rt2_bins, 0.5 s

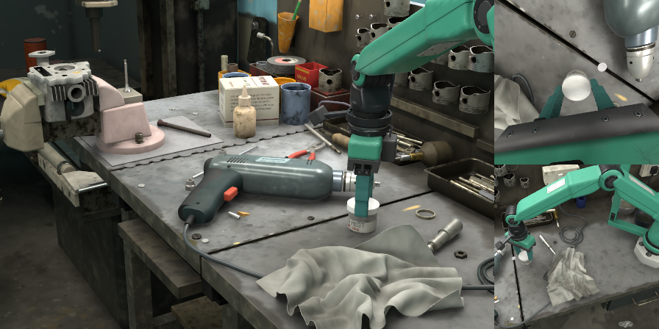R 325 -495 49, 0 0 -100, 0 -100 0, 51. Camera 230 610 561, 23 -90 -38, -97 -25 0

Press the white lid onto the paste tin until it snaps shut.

0 128 128 117 128 128 128 159
